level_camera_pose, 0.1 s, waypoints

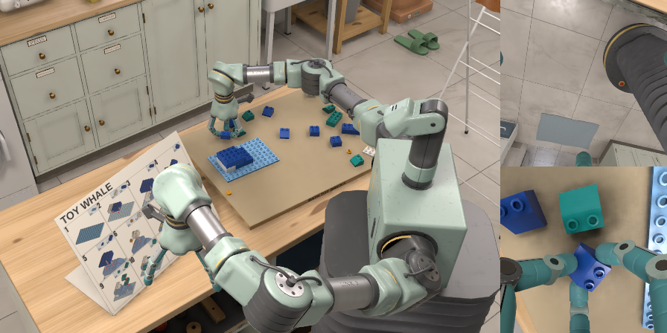R -70 1327 1578, 1 100 9, -10 9 -99, 24, tips 0 -15 142, 22 8 145, -21 6 145. L -127 1054 813, 0 100 0, 10 0 99, 142, tips 0 82 147, 71 -41 147, -71 -41 147. Base. Camera 2253, 1 68 73, 100 -1 0
R482832645501600509490509401024t500500500i500500500m500500500 L468764453500600500510500599142t500500500i500500500m500500500 B500500500

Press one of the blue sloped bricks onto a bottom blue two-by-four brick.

R485826642501600509490509401009i487498495m513498495
